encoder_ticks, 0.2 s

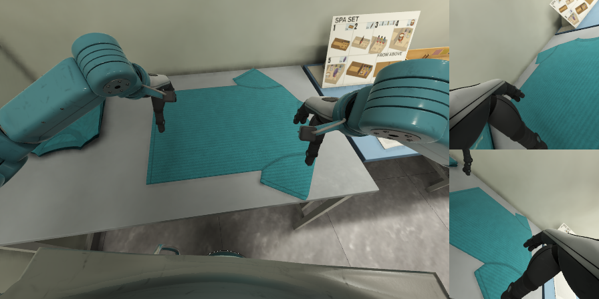R joints 61 42 -52 144 45 -112 74, 381 -159 283, 0 0 -100, 100 2 0, 96, tips 15 -10 124, 21 103 125, 4 104 125. L joints 58 42 -51 124 40 -97 58, 475 179 254, 0 0 -100, -100 3 0, 96, tips 15 10 124, 21 -103 125, 4 -104 125. Torso joints 369. Base. Head 3 56. Camera 119 4 613, 56 3 -83, 5 -100 0
2747,2525,1455,3683,2564,768,2885,96,15,-10,124,21,103,125,4,104,125,2711,2528,1471,3456,2501,947,2706,96,15,10,124,21,-103,125,4,-104,125,369,0,0,2048,2084,2685

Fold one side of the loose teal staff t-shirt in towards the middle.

2742,2591,1421,3678,2555,871,2849,77,15,2,124,21,90,126,4,92,125,2688,2557,1470,3468,2504,997,2666,76,15,-3,124,21,-90,126,4,-92,125,370,0,0,2048,2085,2685
